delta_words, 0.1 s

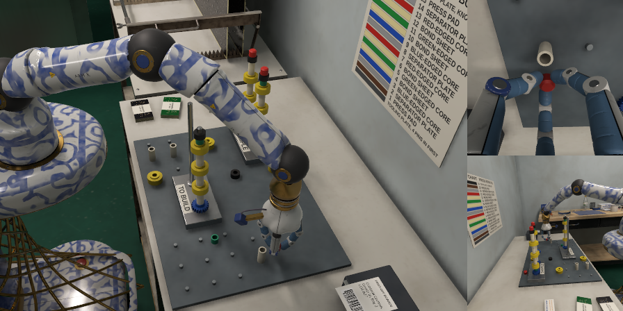R 132 859 651, 0 100 -1, 27 1 96, 14, tips 0 -12 146, 14 8 146, -14 9 146. Base. Camera 913, 3 67 74, 100 -4 0

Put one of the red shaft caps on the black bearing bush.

R left 7 up 47 away 10 ccw 2 close 14t500510495i488493493m513492493 B500500500
